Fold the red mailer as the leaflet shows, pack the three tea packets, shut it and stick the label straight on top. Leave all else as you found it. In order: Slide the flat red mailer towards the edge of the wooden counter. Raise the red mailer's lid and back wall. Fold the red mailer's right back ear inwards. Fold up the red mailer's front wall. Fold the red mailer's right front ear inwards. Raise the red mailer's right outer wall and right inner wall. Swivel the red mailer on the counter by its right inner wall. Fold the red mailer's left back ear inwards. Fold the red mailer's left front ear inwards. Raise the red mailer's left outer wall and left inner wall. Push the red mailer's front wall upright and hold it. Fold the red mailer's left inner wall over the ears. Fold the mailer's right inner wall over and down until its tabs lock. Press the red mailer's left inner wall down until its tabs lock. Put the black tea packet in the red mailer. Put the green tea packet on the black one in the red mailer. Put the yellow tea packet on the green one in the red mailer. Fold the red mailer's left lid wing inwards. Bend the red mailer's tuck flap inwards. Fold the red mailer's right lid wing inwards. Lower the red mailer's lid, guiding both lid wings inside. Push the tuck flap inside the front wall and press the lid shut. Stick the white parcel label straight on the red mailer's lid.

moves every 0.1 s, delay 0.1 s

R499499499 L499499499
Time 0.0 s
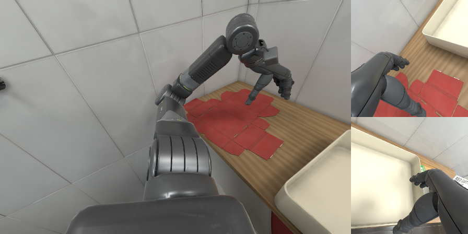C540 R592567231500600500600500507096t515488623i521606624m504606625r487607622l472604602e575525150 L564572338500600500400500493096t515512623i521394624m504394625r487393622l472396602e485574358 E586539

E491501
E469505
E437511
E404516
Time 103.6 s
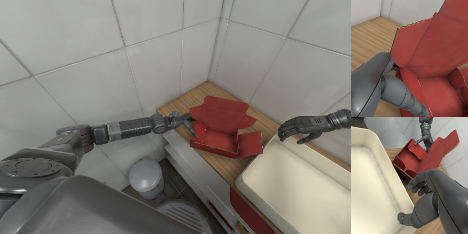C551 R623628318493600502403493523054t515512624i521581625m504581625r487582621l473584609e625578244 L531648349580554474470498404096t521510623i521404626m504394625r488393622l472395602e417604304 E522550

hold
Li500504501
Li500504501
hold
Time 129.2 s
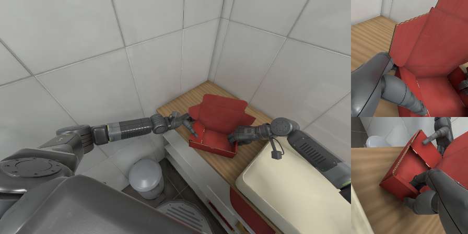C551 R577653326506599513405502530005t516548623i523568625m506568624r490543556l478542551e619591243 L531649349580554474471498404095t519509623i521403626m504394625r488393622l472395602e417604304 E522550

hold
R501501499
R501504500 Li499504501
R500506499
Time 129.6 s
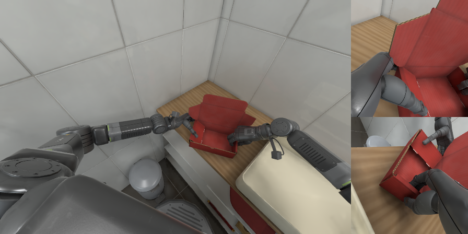C551 R577653327506599513405502530005t516548622i523568625m506568624r490543556l478542551e618592243 L531649349580554475471498404096t519509623i521403626m504394625r488393622l472395602e417604304 E522550

R500507499
R500509499
R500512498
R501514498 Li501503500
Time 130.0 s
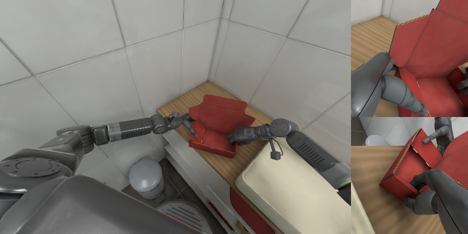C551 R577654328506599514405501530005t516547623i523567624m506567624r490543556l478542551e618592244 L531649349580554475471498404095t519509623i520403626m504394625r488393622l472395602e417604304 E522550

R501516498
R501516498 Li501503501
R501517498 Li500504501
hold
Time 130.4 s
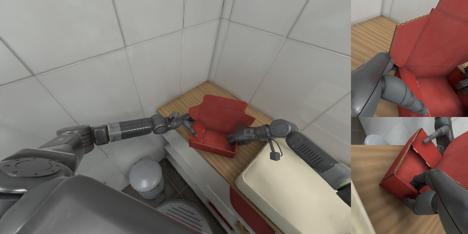C551 R578654328506599515405501530005t516546623i523566624m506567624r490543556l478542551e618593244 L531649349580554475471498404095t519508623i521402626m504394625r488393622l472395602e418604305 E522550

R502517497 Li501504501
hold
hold
R501518497
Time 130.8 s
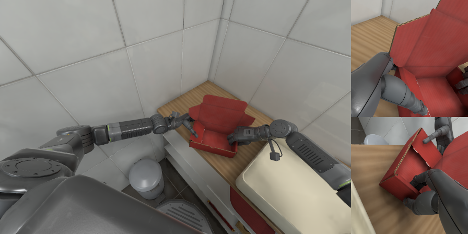C551 R578654328506599516405501530005t516546623i523566624m506566624r490543556l478542551e618593244 L531649349580554475471498404095t520508623i521402626m504394625r488393622l472395602e418604305 E522550

hold
hold
hold
hold
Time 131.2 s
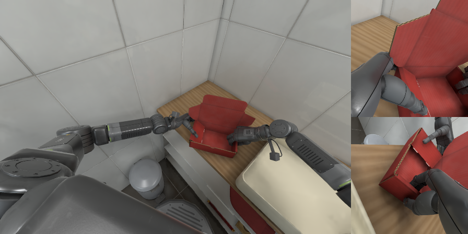C551 R577654328506599516405501530005t516546623i523566624m506566624r490543555l478542551e618593244 L531649349580554475471498404095t520508623i521402626m504394625r488393622l472395602e418604305 E522550

Ri500495499 Li500504501
hold
L498498503498503504500
R502516497 L493492503493507509500i500503500
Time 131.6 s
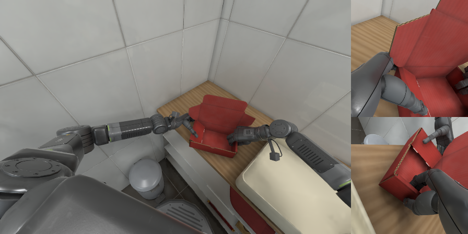C551 R577654328506599516405501530005t516546623i523566624m506566624r490543556l478542551e618593244 L531648349579554473470496405095t519508623i521402626m504394625r488393622l472395602e417602307 E522550

R502514497 L485488506494509512500e494450532
R502512497t501514494 L478488510503510513500i500503500e490461518
R502511497 L476488511510510513500i500501500e488472508
R502509497 L474486511512507517500t499500499
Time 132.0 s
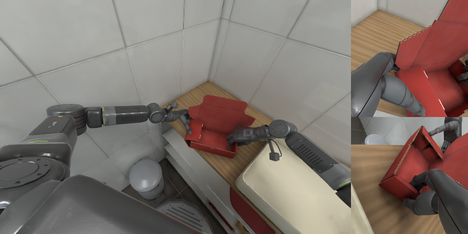C551 R577655328506599515405501530005t516546623i523565624m506566624r490544556l478542551e618593243 L522644351565567464459491409094t513508623i521404626m504394625r488393622l472395602e414586315 E522550

R502508497 L472484511511504522500t502503500i500497500
L470484512510501525500t503504500i500492498
Rm500496499 L470485511509500527500t503504500i500491498
L470486509509500529500t500502500
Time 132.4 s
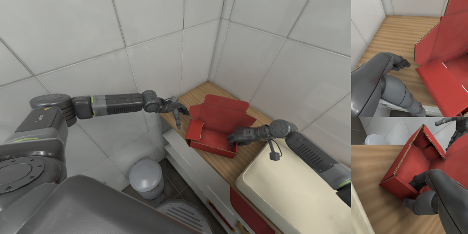C551 R578655327506599515405501530005t516546623i523565624m506566624r490544556l478542551e618593243 L508639356537589474459490409096t516511623i521398625m504394625r488393622l472395602e409578316 E522550

L476489507508500525500t498501500
L488494504504500514500
Lt500501500
Lt501500500
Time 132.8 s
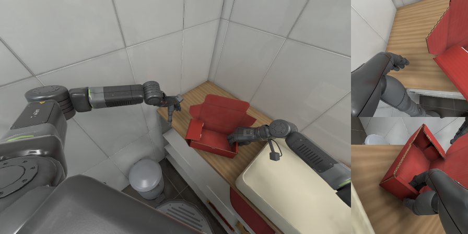C551 R578655327506599515405501530005t516546623i523566624m506566624r490544556l478542551e618593243 L501636358515597481462488408096t514512623i521394624m504394625r488393622l472395602e410574318 E522550

hold
hold
hold
L502501500
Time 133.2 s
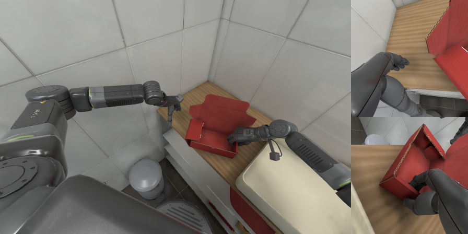C551 R578655327506599515405501530005t516546623i523566624m506566624r490544556l478542551e618593243 L501636358515597481462488408096t515512623i521394624m504394625r488393622l472395602e411574318 E522550

hold
L502501500
hold
hold
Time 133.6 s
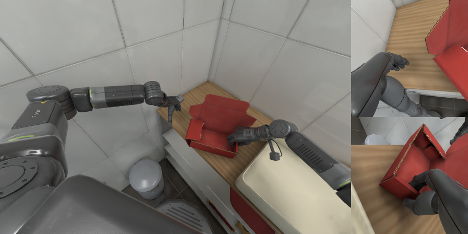C551 R578655327506599515405501530005t516546623i523566624m506566624r490544556l478542551e618593243 L501637358515597481462488408096t515512623i521394624m504394625r488393622l472395602e411574318 E522550

hold
L501499500
hold
hold
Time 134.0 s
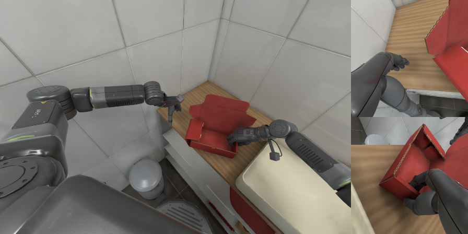C551 R578655327506599515405501530005t516546623i523566624m506566624r490544556l478542551e618593243 L501637358515597481462488408096t515512623i521394624m504394625r488393622l472395602e411574318 E522550

hold
hold
hold
hold
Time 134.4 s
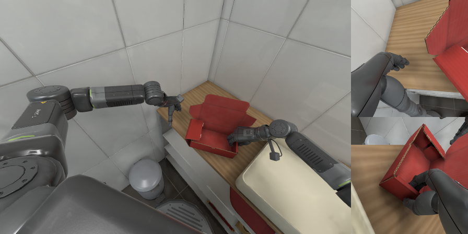C551 R578655327506599515405501530005t516546623i523566624m506566624r490544556l478542551e618593243 L501637358515597481462488408096t515512623i521394624m504394625r488393622l472395602e411574318 E522550

hold
hold
hold
hold
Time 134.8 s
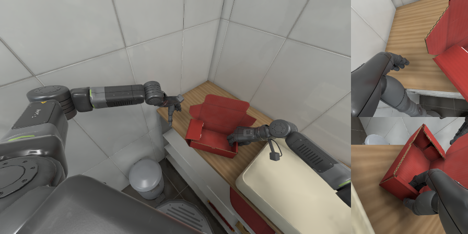C551 R578655327506599515405501530005t516546623i523566624m506566624r490544556l478542551e618593243 L501637358515597481462488408096t515512623i521394624m504394625r488393622l472395602e411574318 E522550

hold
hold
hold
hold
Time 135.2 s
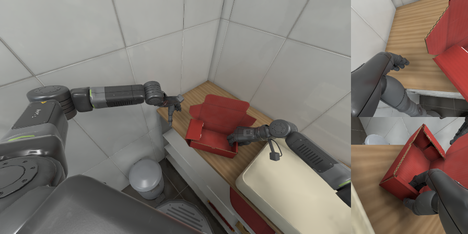C551 R578655327506599515405501530005t516546623i523566624m506566624r490544556l478542551e618593243 L501637358515597481462488408096t515512623i521394624m504394625r488393622l472395602e411574318 E522550

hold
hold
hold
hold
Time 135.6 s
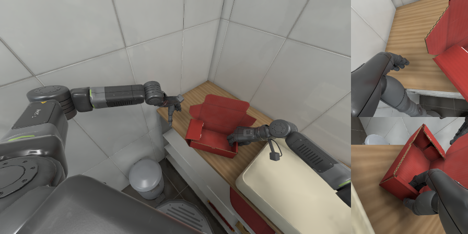C551 R578655327506599515405501530005t516546623i523566624m506566624r490544556l478542551e618593243 L501637358515597481462488408096t515512623i521394624m504394625r488393622l472395602e411574318 E522550

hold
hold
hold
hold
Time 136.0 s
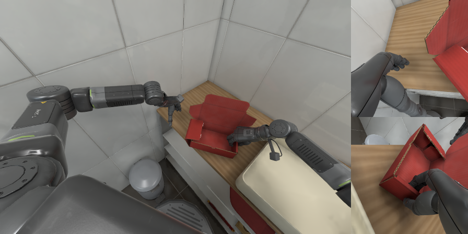C551 R578655327506599515405501530005t516546623i523566624m506566624r490544556l478542551e618593243 L501637358515597481462488408096t515512623i521394624m504394625r488393622l472395602e411574318 E522550

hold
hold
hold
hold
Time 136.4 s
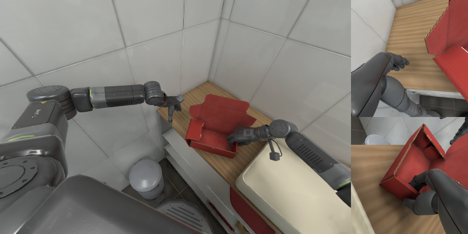C551 R578655327506599515405501530005t516546623i523566624m506566624r490544556l478542551e618593243 L501637358515597481462488408096t515512623i521394624m504394625r488393622l472395602e411574318 E522550

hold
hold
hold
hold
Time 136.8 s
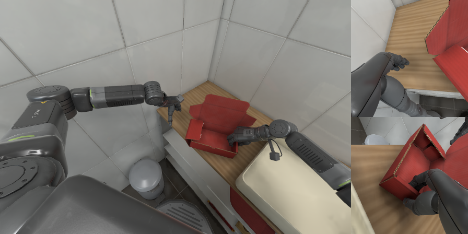C551 R578655327506599515405501530005t516546623i523566624m506566624r490544556l478542551e618593243 L501637358515597481462488408096t515512623i521394624m504394625r488393622l472395602e411574318 E522550

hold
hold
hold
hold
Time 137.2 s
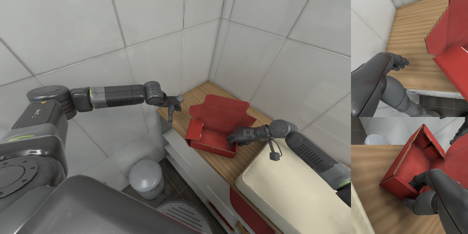C551 R578655327506599515405501530005t516546623i523566624m506566624r490544556l478542551e618593243 L501637358515597481462488408096t515512623i521394624m504394625r488393622l472395602e411574318 E522550

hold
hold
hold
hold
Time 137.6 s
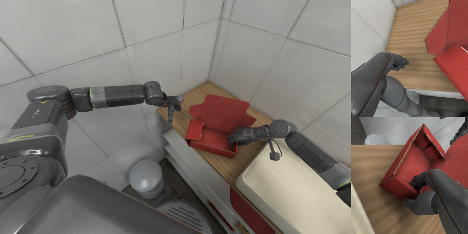C551 R578655327506599515405501530005t516546623i523566624m506566624r490544556l478542551e618593243 L501637358515597481462488408096t515512623i521394624m504394625r488393622l472395602e411574318 E522550

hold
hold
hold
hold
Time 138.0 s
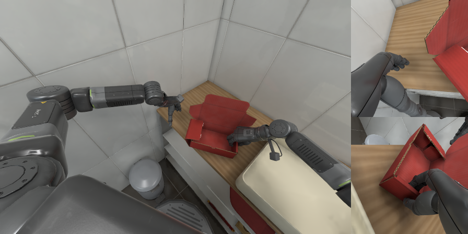C551 R578655327506599515405501530005t516546623i523566624m506566624r490544556l478542551e618593243 L501637358515597481462488408096t515512623i521394624m504394625r488393622l472395602e411574318 E522550

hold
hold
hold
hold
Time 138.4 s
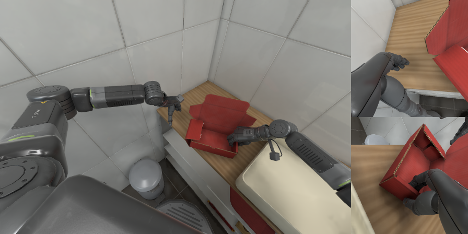C551 R578655327506599515405501530005t516546623i523566624m506566624r490544556l478542551e618593243 L501637358515597481462488408096t515512623i521394624m504394625r488393622l472395602e411574318 E522550

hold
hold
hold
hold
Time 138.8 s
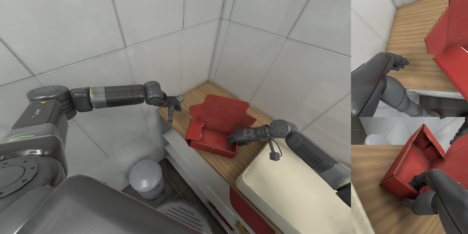C551 R578655327506599515405501530005t516546623i523566624m506566624r490544556l478542551e618593243 L501637358515597481462488408096t515512623i521394624m504394625r488393622l472395602e411574318 E522550

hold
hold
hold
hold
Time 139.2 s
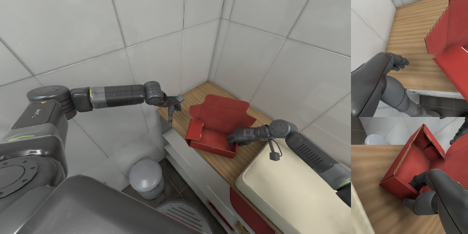C551 R578655327506599515405501530005t516546623i523566624m506566624r490544556l478542551e618593243 L501637358515597481462488408096t515512623i521394624m504394625r488393622l472395602e411574318 E522550

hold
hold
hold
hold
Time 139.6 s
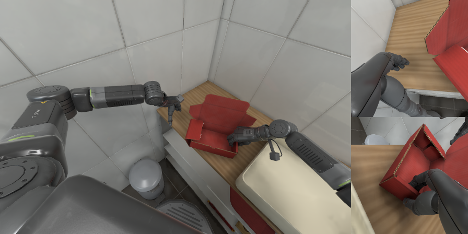C551 R578655327506599515405501530005t516546623i523566624m506566624r490544556l478542551e618593243 L501637358515597481462488408096t515512623i521394624m504394625r488393622l472395602e411574318 E522550

Rt502513495m499496498
hold
hold
hold
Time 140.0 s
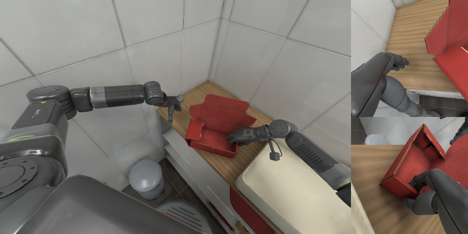C551 R578655327506599515405501530005t516546623i523566624m506566624r490544556l478542551e618593243 L501637358515597481462488408096t515512623i521394624m504394625r488393622l472395602e411574318 E522550

hold
hold
hold
hold
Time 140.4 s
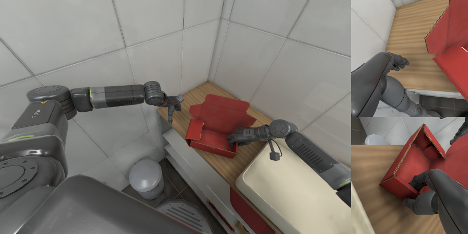C551 R578655327506599514405501530005t516546623i523566624m506566624r490544556l478542551e618593243 L501637358515597481462488408096t515512623i521394624m504394625r488393622l472395602e411574318 E522550

hold
hold
hold
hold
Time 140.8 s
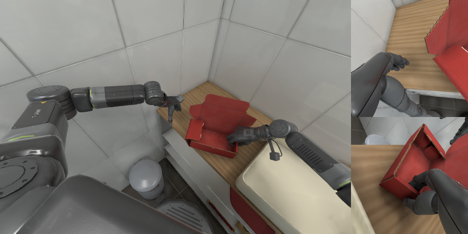C551 R578655327506599514405501530005t516546623i523566624m506566624r490544556l478542551e618593243 L501637358515597481462488408096t515512623i521394624m504394625r488393622l472395602e411574318 E522550

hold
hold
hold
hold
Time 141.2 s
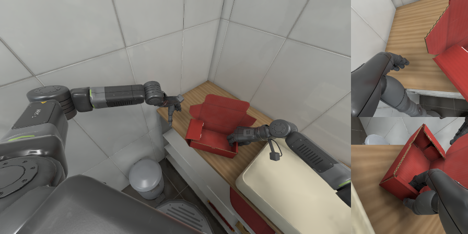C551 R578655327506599514405501530005t516546623i523566624m506566624r490544556l478542551e618593243 L501637358515597481462488408096t515512623i521394624m504394625r488393622l472395602e411574318 E522550

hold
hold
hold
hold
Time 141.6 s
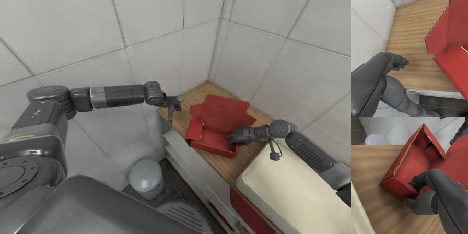C551 R578655327506599514405501530005t516546623i523566624m506566624r490544556l478542551e618593243 L501637358515597481462488408096t515512623i521394624m504394625r488393622l472395602e411574318 E522550

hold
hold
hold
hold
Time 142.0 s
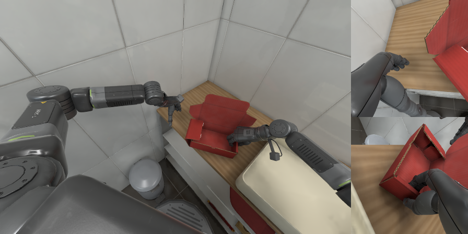C551 R578655327506599514405501530005t516546623i523566624m506566624r490544556l478542551e618593243 L501637358515597481462488408096t515512623i521394624m504394625r488393622l472395602e411574318 E522550

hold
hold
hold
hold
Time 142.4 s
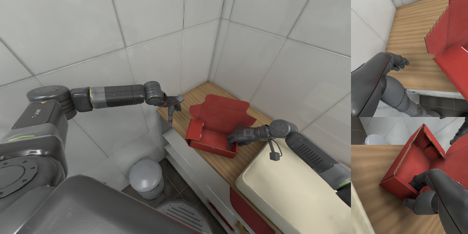C551 R578655327506599514405501530005t516546623i523566624m506566624r490544556l478542551e618593243 L501637358515597481462488408096t515512623i521394624m504394625r488393622l472395602e411574318 E522550

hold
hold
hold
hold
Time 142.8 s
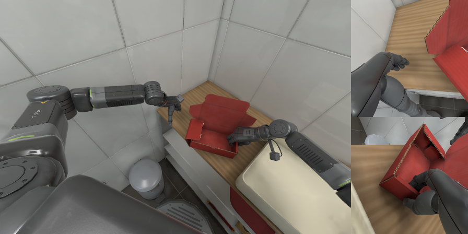C551 R578655327506599514405501530005t516546623i523566624m506566624r490544556l478542551e618593243 L501637358515597481462488408096t515512623i521394624m504394625r488393622l472395602e411574318 E522550

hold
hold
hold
Le500507498
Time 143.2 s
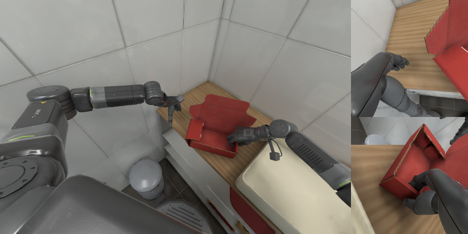C551 R578655327506599514405501530005t516546623i523566624m506566624r490544556l478542551e618593243 L501637358515597481462488408096t515512623i521394624m504394625r488393622l472395602e411574318 E522550

Le500515495
Rt501514494m501497499 Le500522492
Le501524491
Le502524490
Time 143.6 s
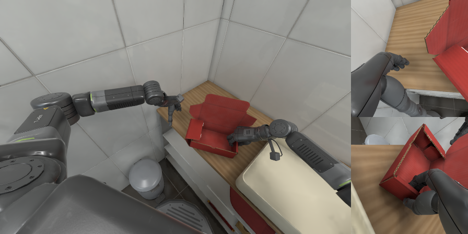C551 R578654327506599514405501530005t516546623i523566624m506566624r490544556l478542551e618593243 L501637358515597481462488408096t515512623i521394624m504394625r488393622l472395602e411582315 E522550

Le504524490
Le505525489
Le507526489
Le509526488
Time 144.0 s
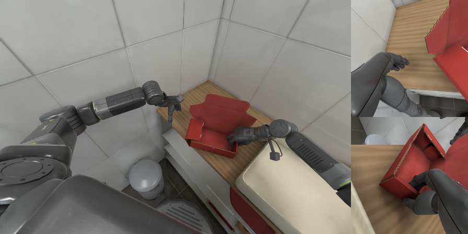C551 R578655327506599515405501530005t516546623i523566624m507566624r490544556l478542551e618593243 L501637358515597480462488408096t515512623i521394624m504394625r488393622l472395602e413592311 E522550

Le510526488
Le510523489
hold
hold
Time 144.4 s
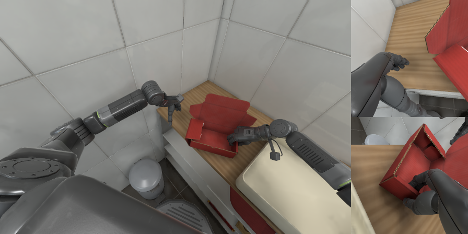C551 R578654327506599515405501530005t516546623i523566624m507566624r490544556l478542551e618593243 L501637358515597480462488408096t515512623i521394624m504394625r488393622l472395602e417601307 E522550

hold
hold
hold
Lr499501500
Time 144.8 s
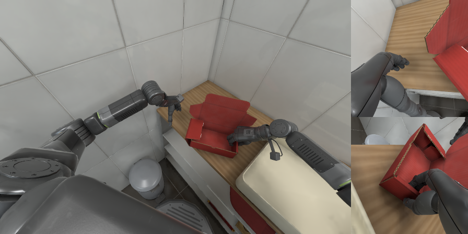C551 R578654327506599515405501530005t516546623i523566624m507566624r490544556l478542551e618593243 L501636358515597481462488408096t515512623i521394624m504394625r488393622l472395602e417601307 E522550

Li501500500m501500500r499521500l501508504
Li502500500m502500500r501555484l504537506
Li503500500r502563458l507561487
Lm502500500r502542449l506556457
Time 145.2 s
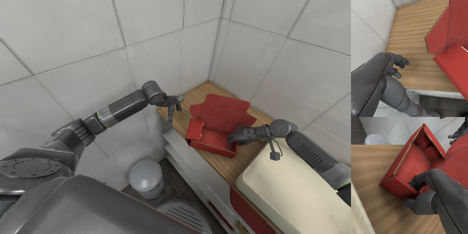C551 R578654327506599515405501530005t516546623i523566624m507566624r490544556l478542551e618593243 L501636358515597481462488408096t515512623i523395624m505394625r489446607l475432608e417601307 E522550

Lr501515463l503529453
Lr500501482l501505472
Lr501500494l500498492
Lr500499496l500499497
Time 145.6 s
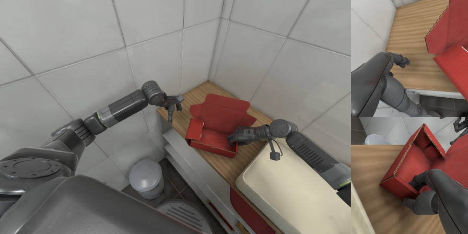C551 R578654327506599515405501530005t516546623i523566624m507566624r490544556l478542551e618593243 L501636358515597481462488408096t515512623i524395624m507394625r489460569l478462563e417601307 E522550

L501499499502503499500t500490501i500509501m500505500l500500497
L503497496506511497500t500484501i500514501m500511500
L504495493509518496500t500483501i500515501m500513500
L504495492510522495500t499486500i500513500m500512500
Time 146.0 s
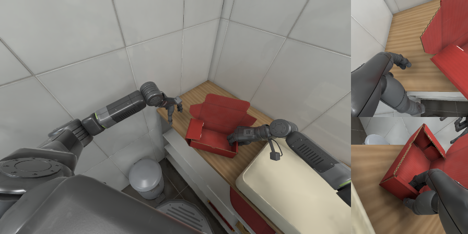C551 R578654327506599515405501530005t516546623i523566624m507566624r490544556l478542551e618593243 L502635357516598486449496414077t516498624i524408625m507403625r490459566l478461560e414600305 E522550

L505495492511522495500t499493500i500511500m500512500
L505496492511522495500t500493500i500505500m500512500
L504496491511522495500i500504500m500505500
L504495491510522495500t500499500i500501500
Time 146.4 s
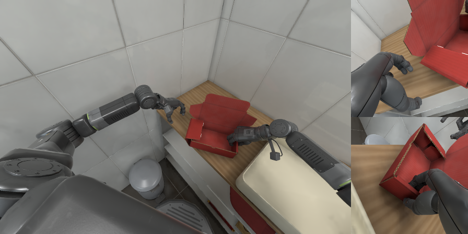C551 R578654327506599515405501530005t516546623i523566624m507566624r490544556l478542551e618593243 L504634354520598496424513436057t515489624i524417625m506417625r490459566l478461560e408597303 E522550

L505495491510521495500t500495500i500504500m500501500r500500499
L506496491511521495500t500499500i500501500m500501500r501500500
L507498491511521495500t500498500i500501500
L508498491510521495500t500502500i500499500m500502500
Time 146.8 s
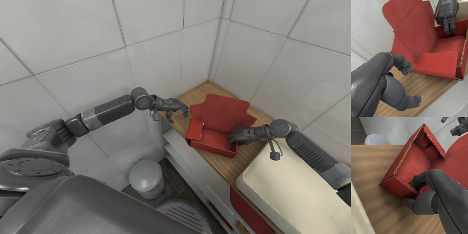C551 R578654327506599515405501530005t516546623i523566624m507566624r490544556l478542551e618593243 L506632350527596504410527465053t515486624i524419625m506417625r490459566l478461560e405595302 E522550

L509498491510522495500t500501500
L510498491511522495500r499500500
Rt502514494i499494498 L511498491511522495500
L511498491511522495500
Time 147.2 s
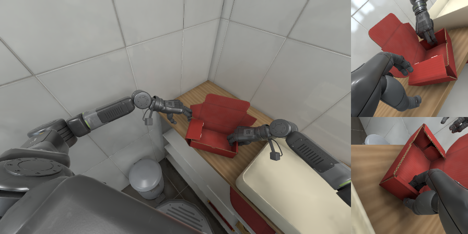C551 R578654327506599515405501530005t516546623i523566624m507566624r490544556l478542551e618593243 L510631346536593508407536499054t515487624i524419625m506419625r490460566l478461560e406596303 E522550

L511498491511522495500
L511498491511522495500
L509499493509519496500
L506499497505510498500
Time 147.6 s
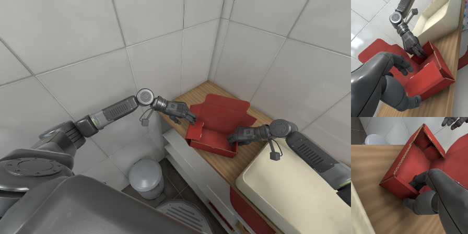C551 R578654327506599515405501530005t516546623i523566624m507566624r490544556l478542551e618593243 L514631343545589510413540529054t515487624i524419625m506419625r490460566l478461560e410599303 E522550

hold
hold
L500500500
hold
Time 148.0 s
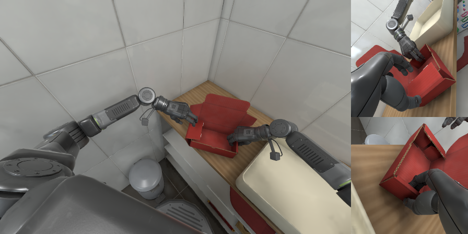C551 R578654327506599515405501530005t516546623i523566624m507566624r490544556l478542551e618593243 L515630342546588510416540535054t515487624i524419625m506419625r490460566l478461560e412601304 E522550

hold
L500500500
L499500500
hold
